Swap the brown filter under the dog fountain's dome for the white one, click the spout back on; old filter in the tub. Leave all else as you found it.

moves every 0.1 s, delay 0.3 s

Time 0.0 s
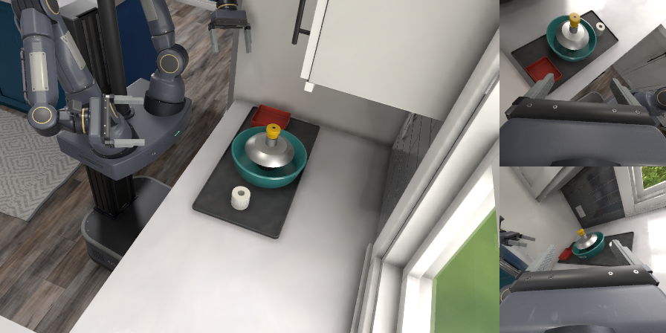C545 R453674454598507521516540410110e377628506 L508671547520573435411487457110e423633614

hold
B499496503
B496487511
R499500499 B491473521
B487461531
B485450538
B483444544
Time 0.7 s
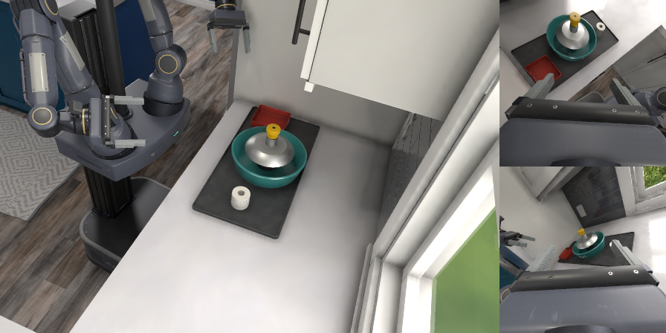C545 R453674452597507524519540410110e375628501 L504671547522573435412486454110e417633610

B482440547
B483441547
B484447542
B486454537
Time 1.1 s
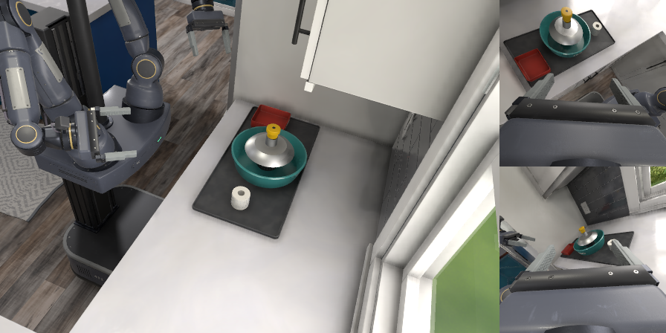C545 R448674440593507536530540413110e365628478 L487671540530573439419486443110e393633592

B489464529
B493476519
B496489508
hold
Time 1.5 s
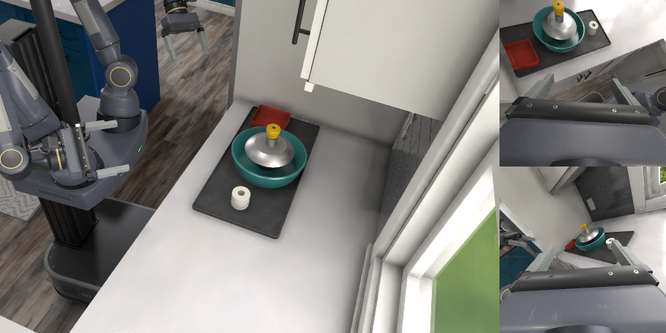C545 R445674428589507546540540418110e358628458 L472671532537573443425487435110e374633574

hold
hold
hold
hold
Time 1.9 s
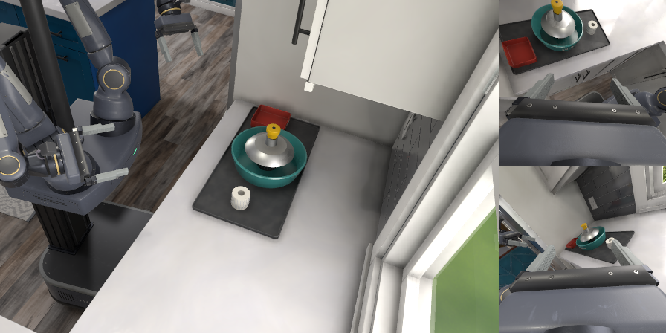C545 R445674428588507547541540418110e358628456 L471671532538573443426486434110e371633572

hold
hold
R510503506498499500460 L510502495501500500460
R521506513496497500460 L521504489502500500460
R534510520495496500460 L533508483503499501460
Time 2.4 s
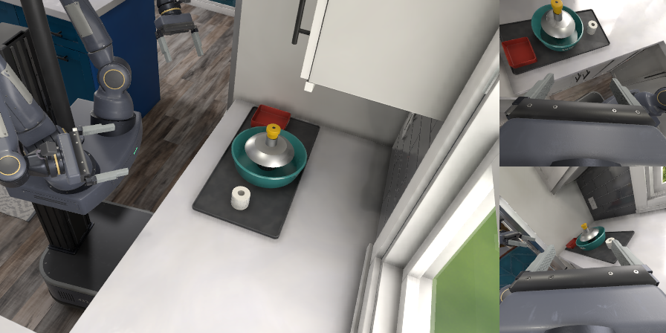C545 R445674427588507547541540418110e358628455 L471671531538573443426487434110e371633572

R542512524494495500500 L541510478504499501500
R545514525493495500500 L545510476504499500464
R546514527492494500464 L546509475504499500500
R545514527492494500500 L546509475504499500500
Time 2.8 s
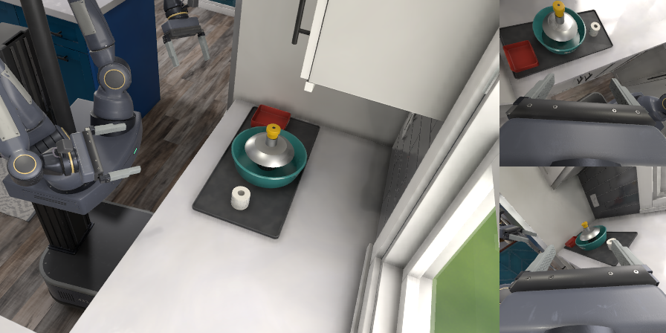C545 R455677433586510551545535418102e360628448 L481674526537576446427488433094e386629575

R545514527492495500500 L545509476504499500500
R539512523493496500500 L538508480504499500500
R532509519494496500500 L531506482503499500500e551512502
R529508517495496500500 L529506483503499500500e538506487
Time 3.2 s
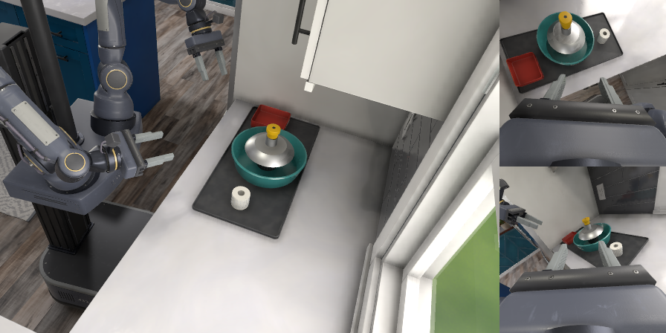C545 R475684445581516557552526419059e371628434 L501678515537579452428492432065e416630584

R533510520494496500500 L534507481504499500500e536503475
R540512524493495500500 L540509478504499500500e539505468
R545514526492495500500 L543510476504499500500e542509464
R545514526492495500500 L541509477504499500500e540513466
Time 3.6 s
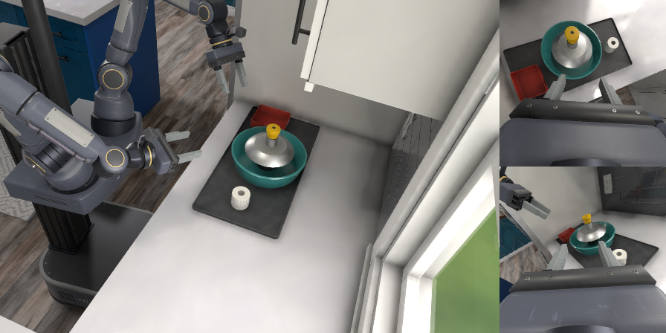C545 R490688453577522560557519420059e384630425 L515681507537582456428495430065e435633580

R544513527492494499500 L532506482503499500500
R544513527492494499500 L523504488502499500500
R544513526492495500500 L512502494
R542513525493495500500
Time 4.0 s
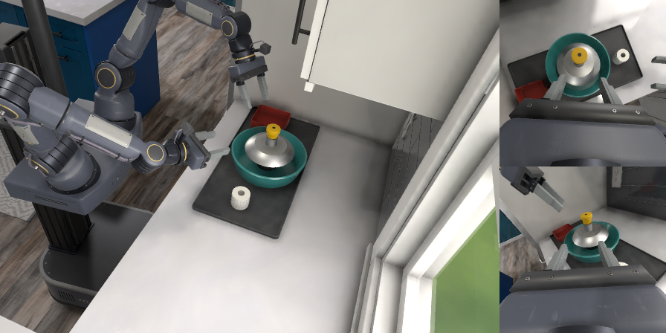C545 R509694464572529563563511423059e404635419 L533685497536585462429499429065e451638567

R534510521494496500500 L499498500500500499500
R523507513496497500500 L499499501
R512503506
R504501502499500500500
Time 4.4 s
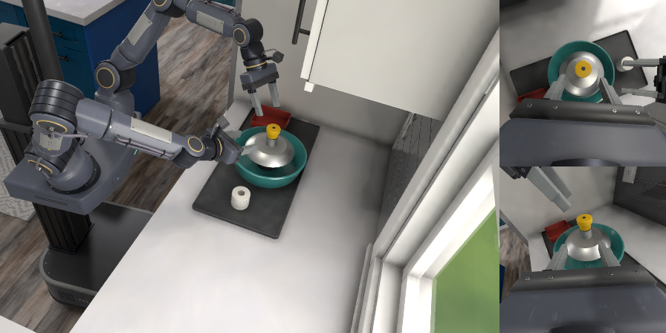C545 R528700475566536566570503429059e423642421 L538687494537586463430500429065e454640564

hold
hold
hold
hold
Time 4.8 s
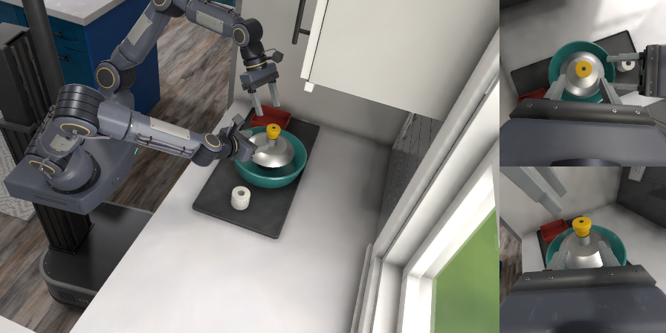C545 R533702477565538566571501430059e427643423 L538687494537585464430500429065e454640564

R498498500 L498498500
hold
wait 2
R506504507 L502508497
R513509515 L506518492
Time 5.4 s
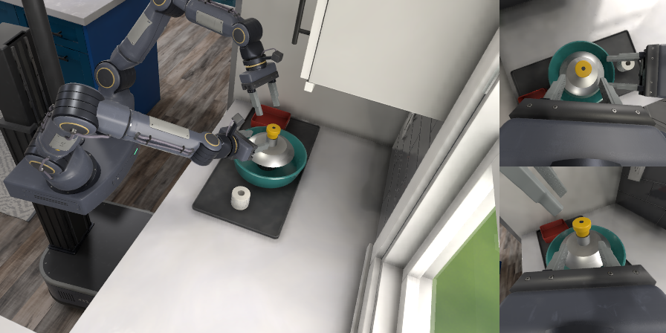C545 R532701477565538566571500430059e426643423 L538686494537585464430500429065e454640564

R521514523 L511527488
R525515527 L512531486e515510484
R521513524 L510526488
R514508517 L506518491
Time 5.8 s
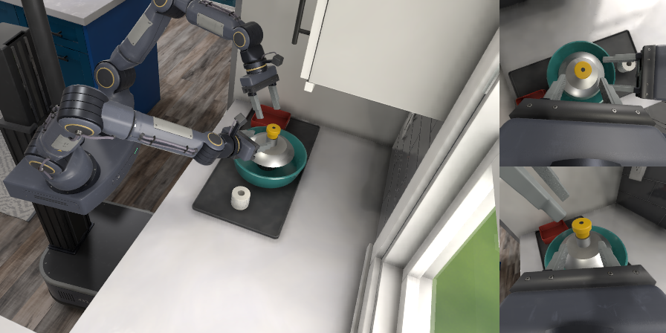C545 R536704481565538566571500430059e433646425 L540691492537585463430500429065e457642561

R506503508 L503508497
hold
R499499500 L499499500
R499499500500500500460 L499499500500500500460
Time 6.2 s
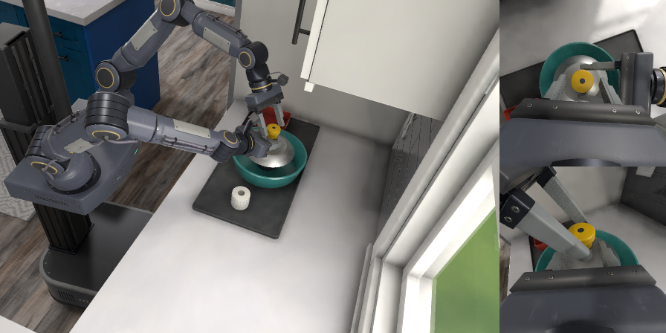C545 R545709490565538566571501430059e441651429 L544702487537585464430500429065e461644557

R499500500500500500460 L499500500500500500460
R499500500500500500460 L499500501500500500460e500499496
hold
L498498500500500500460
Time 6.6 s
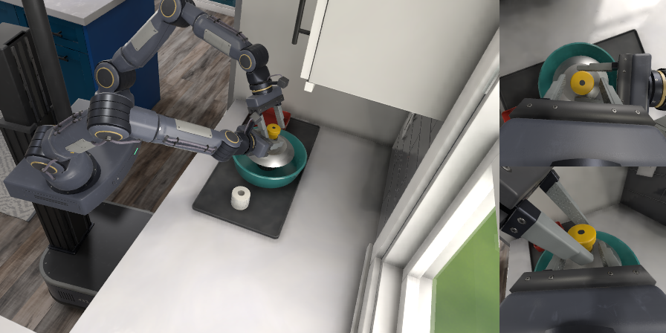C545 R545709490565538566571500430059e441651429 L544702487537585464430500429065e461645557

R499499500500500499460 L498499500500500500460
R499499500500500499490 L498499500500500500490
R499499500500500500490 L498499500500500500490
R499499500500500500490 L499499500500500500490
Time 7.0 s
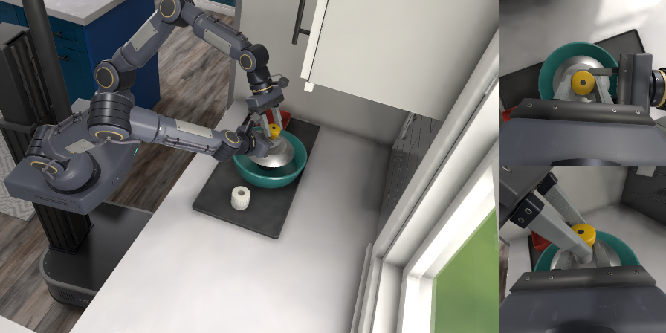C545 R545709490565538566571500430037e441651428 L544702487537586464430500429042e461644557

hold
hold
hold
hold
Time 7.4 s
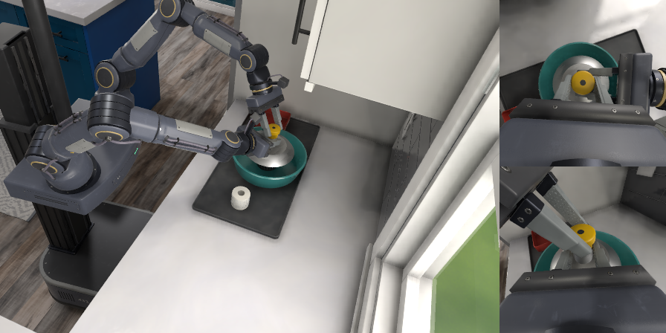C545 R545709490565537566571500430037e441651428 L544702487537586464430500429042e461644557

hold
R498504500 L498495500
R498507499 L498491500
R497508499 L499487500e497497494
L499487500e496497493
L499490500
L500490501
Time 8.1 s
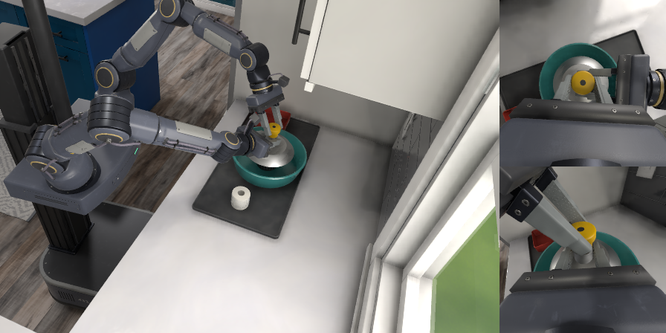C545 R545709490565536566571500430037e441652427 L544699487537585464430500429042e460643556

L500488501
L499488500
L499491500
L499496500
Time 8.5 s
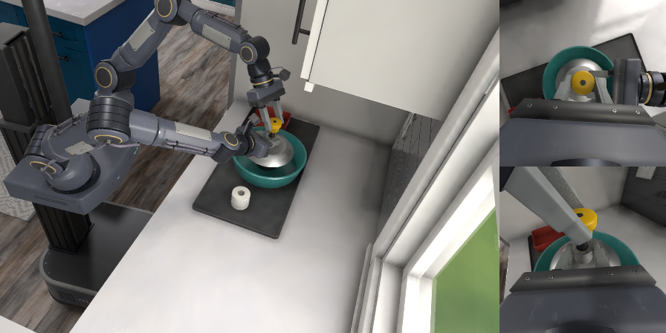C545 R545709490566536566571500430037e441652427 L544695487537586464430500429042e459643554

hold
hold
R499504500 L506499509500498500500
R499500500 L513499520500495500500
L521499533500493500500
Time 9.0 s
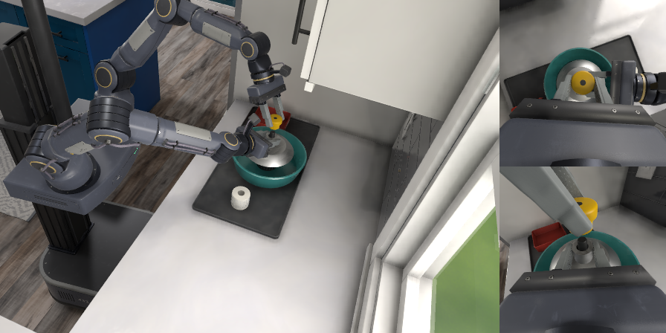C545 R545709490566536567571500430037e441652427 L544692487537586464430500429042e459642554

L527498541500491500500
L529500544500490500500
R498498500 L529504545500490500500
R498490500 L528512544500490499500
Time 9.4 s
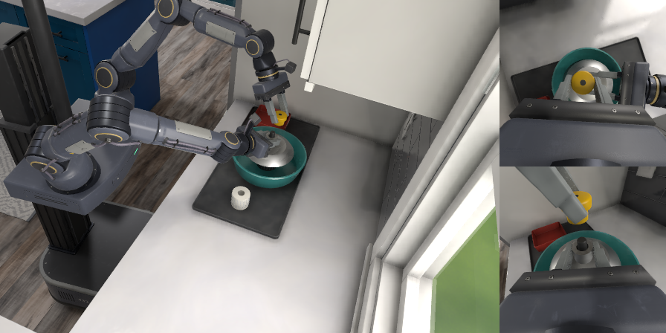C545 R545709490565537566571500430037e441651428 L551692497539586467435500424042e461644557

R498480501 L527520541500490499500
R499472501 L522529534500492499500
R498469500 L518538528500493500500e515516509
R499467500 L512546520500495500500e514516509
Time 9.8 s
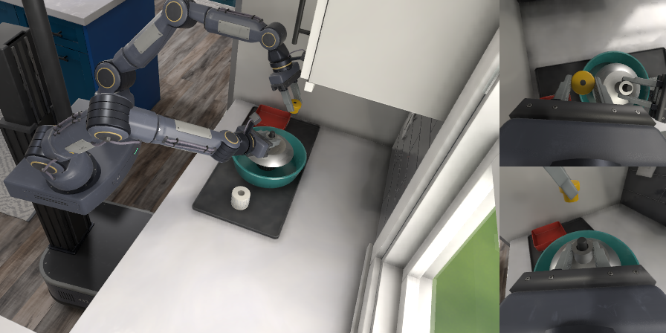C545 R545707490565538566571500430037e439649429 L564696516544586472447500415042e465648560

R499468500 L507549512
R499471500 L503548506500499499500
R499475499 L500547502e509511495
R499485500 L498536500e507507491
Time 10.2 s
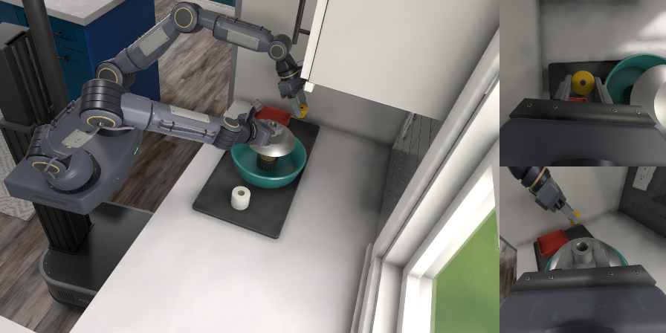C545 R545695490565538566571500430037e435643434 L572714526546586476455500411042e470654564

L498526499e506506491
L499516499
L499512500
R498499499 L498506501
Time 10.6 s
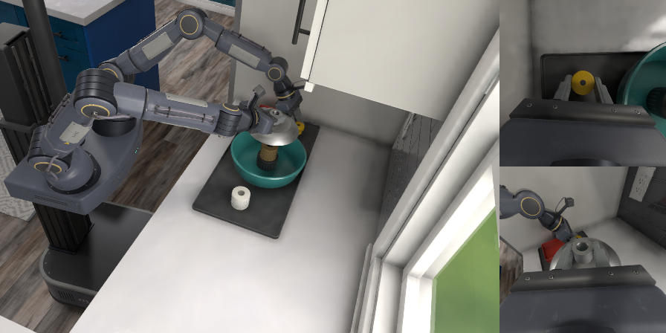C545 R545686490565538566571500430037e433641436 L572732528547585477456500410042e473657561

hold
R499499500 L498504501501500501500
hold
hold
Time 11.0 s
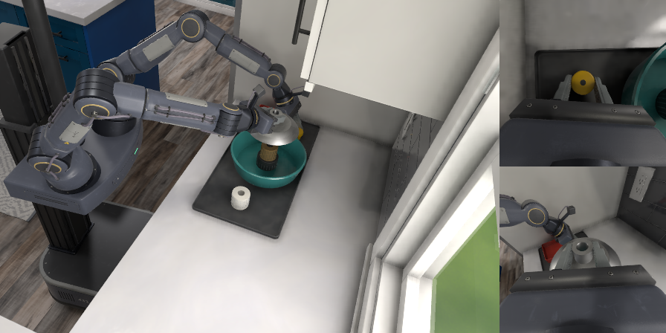C545 R545686490565538566571500430037e433641436 L572735527547585476456500410042e473658561

L499499500500500500500
hold
hold
hold
L499499500500500500518
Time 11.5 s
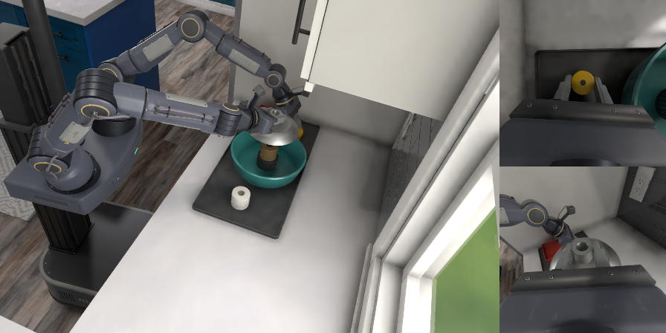C545 R545687490565538566571500430037e433642436 L573735527547585476456500410042e473658561

hold
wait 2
R498499499 L498498500500500500515
R495496490500502500500 L496491501501500501500
R491493479500505500500 L494481502
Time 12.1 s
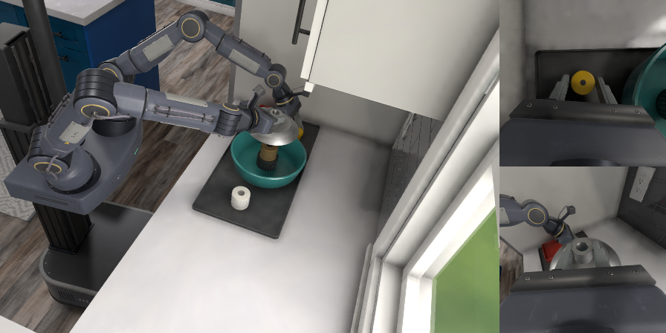C545 R545686490565538566571500430037e433641436 L573735527547585476456500410060e473658561

R485489465500508500500 L492465502
R481488454500509500500 L489452502
R479486448500510500500 L484447496500502500500
R480486447500511500500 L479450489500504500500
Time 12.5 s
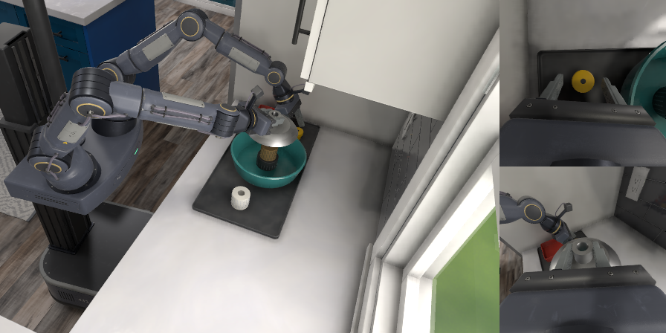C545 R542685484568538563568500426037e427638433 L571730528546586477456500410074e470654561

R480486448500511500500 L472460478500506500500
R479486446500511500500 L466469469500509500500
R479486448500511499500 L463483461500511501500
R480486448500511500500 L462493458500511501500e486489498
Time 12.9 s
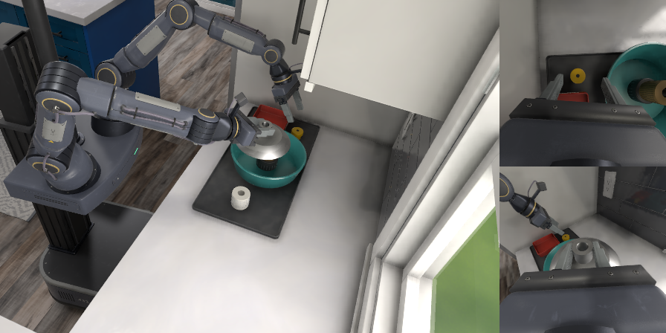C545 R534680462577538551555500417037e412633428 L564709525546585475452500412074e461645562

R480487448500511500500 L463499457500511500500e489491497
R478485446500511500500 L463501458500511500500e490493495
R478486448500511500500 L469501465500509500500e493495494
R480487451500511500500 L478500476500507500500
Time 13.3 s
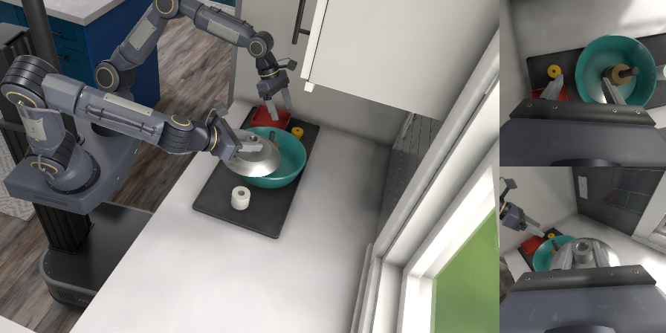C545 R525674440584538538541500409037e399630426 L548703509541586469439500421074e454639561

R484489460500509500500 L488500487
R487491471500506499500 L495500496
R493495485500504499500
R497497495
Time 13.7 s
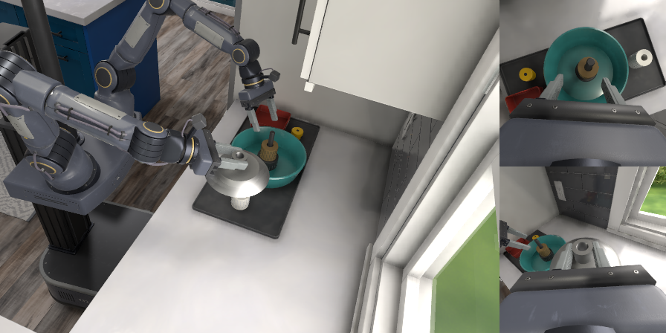C545 R517669418589538524526501403037e390629426 L537703495537586464430500429074e451637559

hold
hold
hold
hold
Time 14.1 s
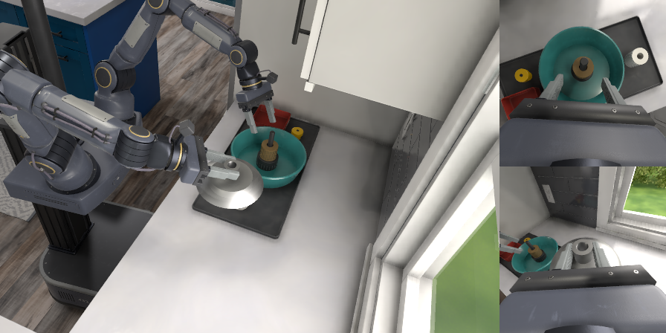C545 R514667411591537520521501402037e389629426 L537703495537586464430500429074e451637559

R499498502
hold
R499498502
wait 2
L503509496
L507520491
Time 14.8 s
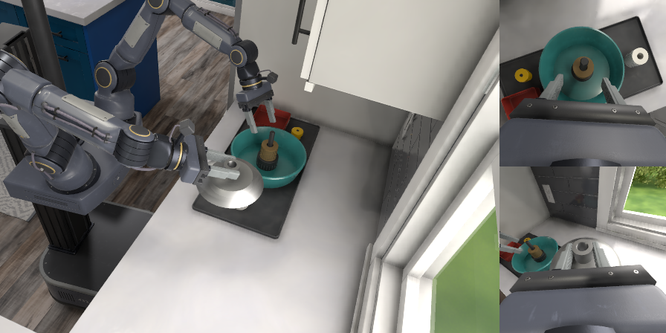C545 R514667412591537520521501402037e389629426 L537703495537586464430500429074e451637559

L512531487e517511479
L515536485500500500500e517513473
L512531486e516513476
L508521492
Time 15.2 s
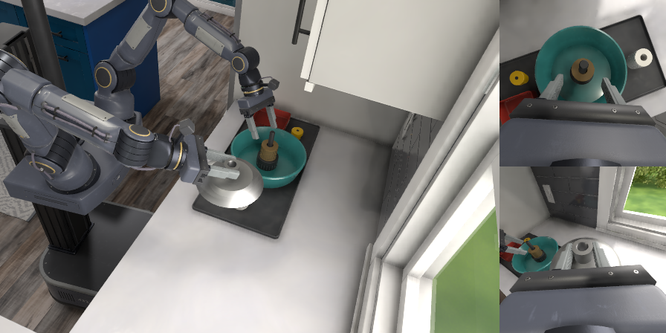C545 R514667412591537520521501402037e389629426 L540711491536586464430500429074e455640554

L504509497
hold
L499499501
L498499501500500500474
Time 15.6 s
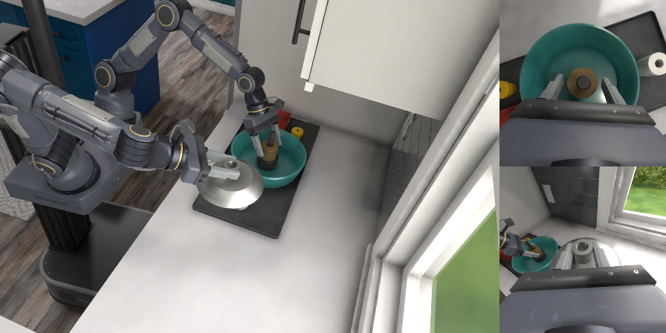C545 R514667412591537520521501402037e388629426 L544721487536586464430500429074e460644547

L499499501
hold
hold
hold
hold
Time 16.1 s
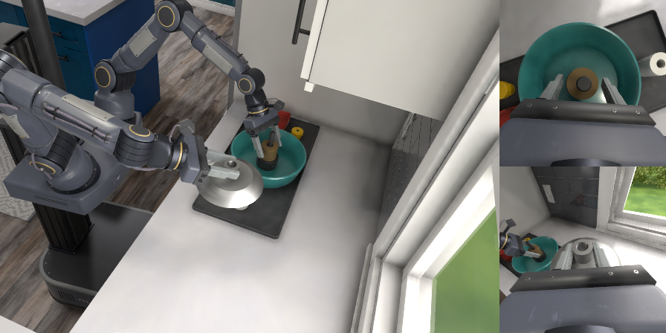C545 R514667412591537520521501402037e389629426 L544721487536586464430500429061e460644547

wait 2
L499491501
L499479501
L499464501
L499453501
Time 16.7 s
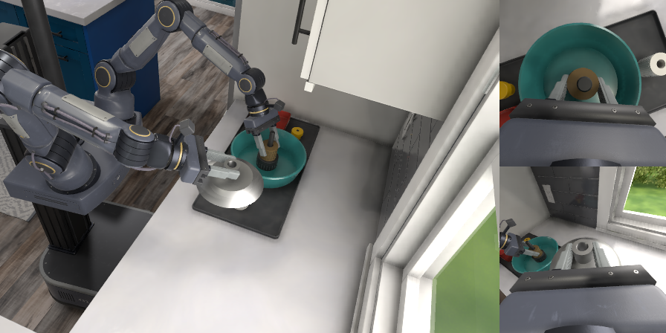C545 R514667412591537520521501402037e389629426 L544721487536586464430500429054e460644548

L499447500
L499447504500499500500
L501457519500495500500
L502473537500489500500
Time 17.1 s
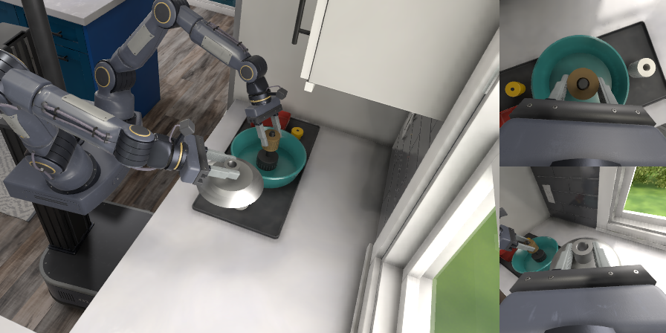C545 R514667412591537520521501402037e388629426 L544705487536586464430500429054e456641548

L504489550500485500500
L504498556500483500500
L505504559500483500500
L504506559500483500500e487493512
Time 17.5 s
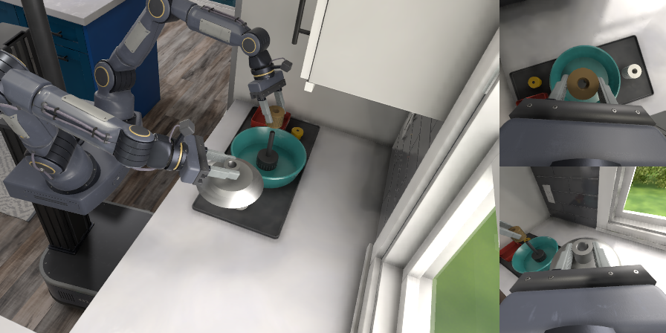C545 R514667412591537520521501402037e389629426 L545690497540586468438500422054e451637552

L504512558500483500500e488494503
L503519554500484500500e491496497
L503529546501486500500e498499496
L502538537501489500500e504502495
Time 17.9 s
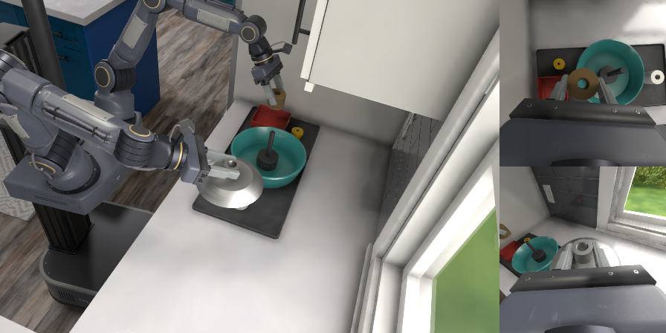C545 R514667412591537520521501402037e389629426 L548692522546586479460500409054e445634558

L501547527500492500500e509504489
L500548516500495500500e512507484
L499540508e512507484
L499528503e510506487
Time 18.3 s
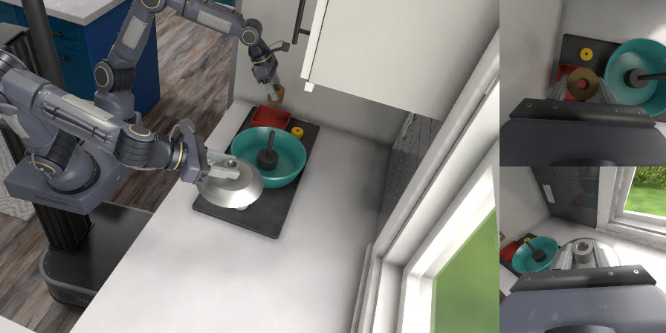C545 R514667412591537520521501402037e389629426 L549706540549586489478500403054e446634555

L499513501500500499500
hold
hold
L499499500
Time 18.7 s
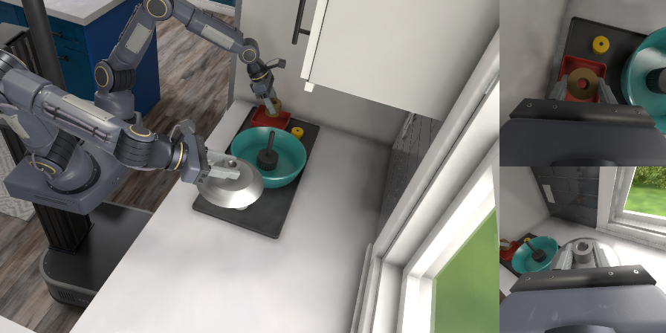C545 R514667412591537520521501402037e389629426 L549721543550586490481500402054e450636550

L499500500
L501507503e506504496
L503514506e510507494
L503518505
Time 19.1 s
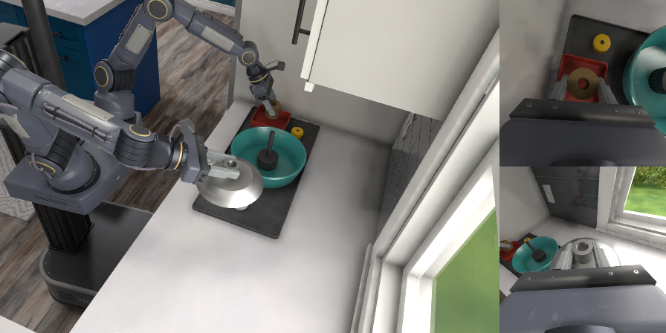C545 R514667412591537520521501402037e389629426 L549722543550586490481500402054e450636550

L501518503
L500515502
L499511501500500500510
hold
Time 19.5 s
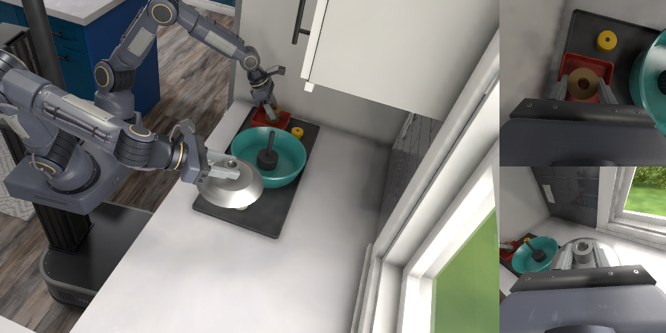C545 R514667412591537520521501402037e389629426 L551729545550586490481500402054e454639549

hold
hold
hold
hold
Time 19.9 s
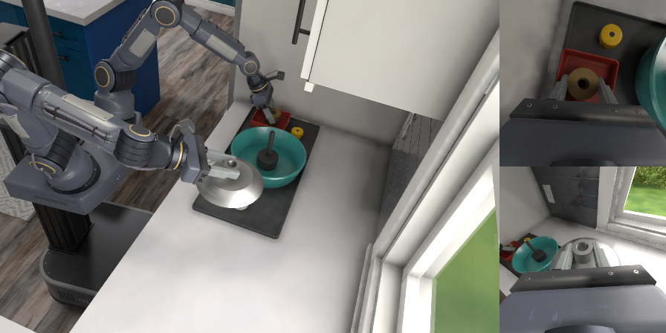C545 R514667412591537520521501402037e389629426 L551732545550586490481500402060e455640549

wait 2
L497488501
L493475500
L487464493500501500500
L481461483500503500512e473485490
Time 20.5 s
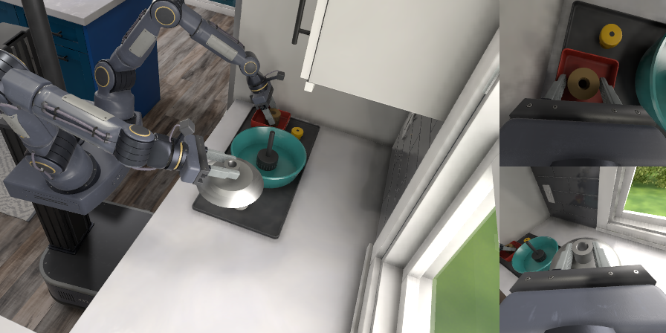C545 R514667412591537520521501402037e389629426 L551731545550586490481500402064e454639549

L478472469500505500500e474488481
L477487457500506500500e478493476
L477496451500507500500e481496472
L477498449500507500500e482498472
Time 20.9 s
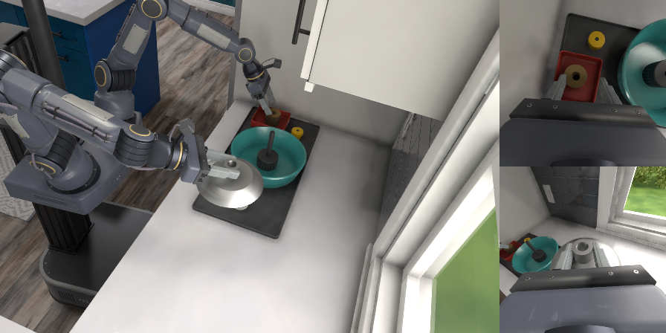C545 R514667412591537520521500402037e389629426 L543717537550586488476500403064e443633545

L478499449500507499500e483500471
L479499449499507499500e484502472
L480498449499507500500e484504470
L481497448500506500500
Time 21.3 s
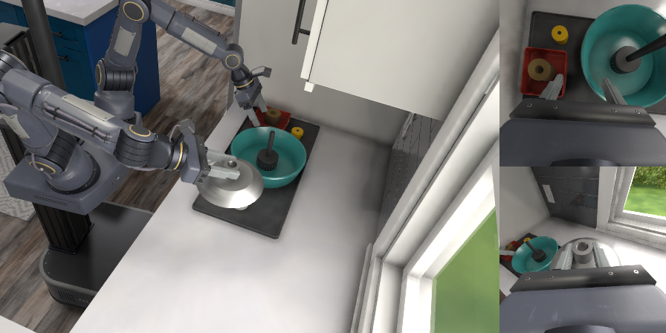C545 R514667412591537520521501402037e389629426 L534715516549586483467501406076e435632533

L482497449500506500500e485508471
L482497447500507500500e486510470
L484497448499506500500e488510474
L484497448499506500500e490511476
